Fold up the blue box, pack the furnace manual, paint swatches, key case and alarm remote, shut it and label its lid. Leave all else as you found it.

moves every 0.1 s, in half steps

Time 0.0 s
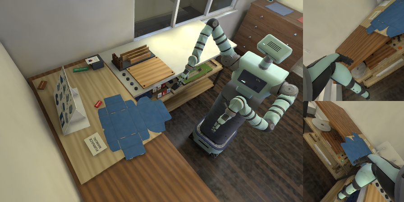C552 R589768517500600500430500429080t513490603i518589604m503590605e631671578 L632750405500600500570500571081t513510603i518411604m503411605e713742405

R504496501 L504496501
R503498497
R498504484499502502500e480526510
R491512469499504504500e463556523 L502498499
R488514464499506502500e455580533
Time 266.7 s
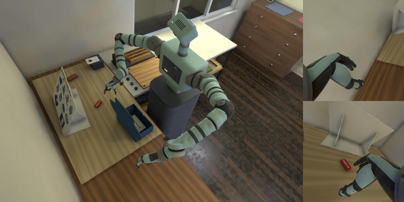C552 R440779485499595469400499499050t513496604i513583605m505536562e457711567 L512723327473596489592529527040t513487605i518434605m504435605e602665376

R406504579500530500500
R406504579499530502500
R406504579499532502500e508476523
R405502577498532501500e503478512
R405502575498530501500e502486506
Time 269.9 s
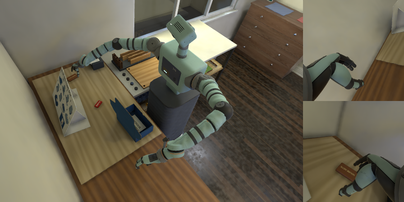C552 R360783535477594474424500565050t513496604i513583605m505536562e453715556 L512727327473596489592529527040t513487605i518434605m504435605e603669376

R502494501e495510518 L502528499e502538493
Re495510518 L502530499e502542493
Re495512518 L502534501e502542493
Re497514518 L502536501e502544493
Re496514516 L502536501e502546491
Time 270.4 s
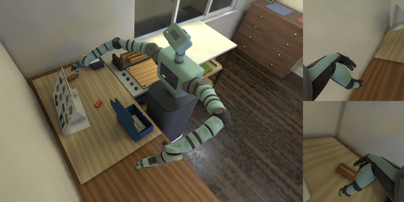C552 R360784536477594474424500565050t513496604i513583605m505536562e452718562 L511737327473596489592529527040t513487605i518434605m504435605e604680374

Re496514514 L502538501e502546491
Re498516513 L502538501500500500500e500544492
Re497518511 L502536501e502544491
Re498518509 L502534501e502542493
Re498516507 L502532501e500540494
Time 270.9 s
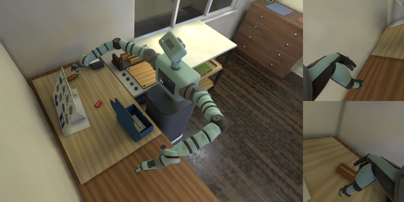C552 R360783535477594474424500565050t513496604i513583605m505536562e451722566 L511748327473596489592529527040t513487605i518434605m504435605e605692372

Re498516507 L502530501e500538494
R502498499e497516505 L503526503e500534494
Re497514503 L503520503e501528496
L503514503e499520496
R502498501 L502508501e499516496
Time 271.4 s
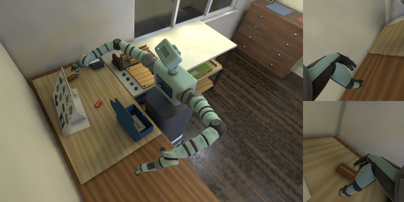C552 R360783535477594474424500565050t513496604i513583605m505536562e451725568 L511756327473596489592529527040t513487605i518434605m504435605e607700371

L505504503e497510497
hold
hold
L501498502
hold
hold
